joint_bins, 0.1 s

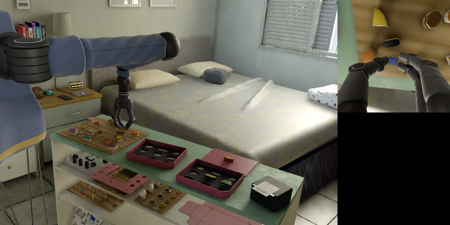R joints 93 21 -112 93 -69 1 69, 776 -42 53, 0 0 -100, -6 100 0, 21, tips 0 -23 176, 15 21 178, -15 20 178. Torso joints 774. Base. Camera -597 -1172 798, 80 49 -35, 53 -84 5

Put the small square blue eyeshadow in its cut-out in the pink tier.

131 133 128 134 127 128 128 11 128 128 128 128 128 128 128 128 128 129 128 128 128
